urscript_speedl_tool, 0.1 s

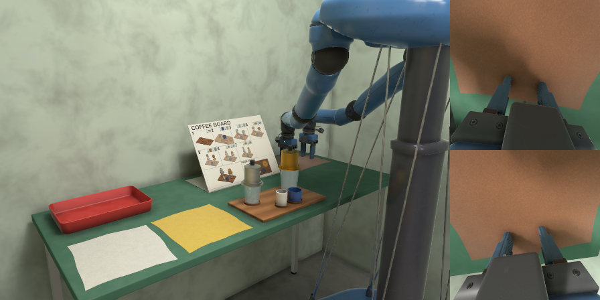R 451 537 1900, 0 100 0, -60 0 80, 50. L 320 538 1800, 1 100 0, 60 0 -80, 50. Base. Camera 552, 0 26 97, 100 1 0

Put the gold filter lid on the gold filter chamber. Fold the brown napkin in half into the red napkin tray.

speedl(in_tool([0.003, 0.000, 0.006, 0.00, 0.00, 0.00]), a=5) # right
rq_move(118) # right
speedl(in_tool([0.000, 0.000, 0.000, 0.00, 0.00, 0.00]), a=5) # left
rq_move(118) # left
set_base([0.000, 0.000, 0.00])
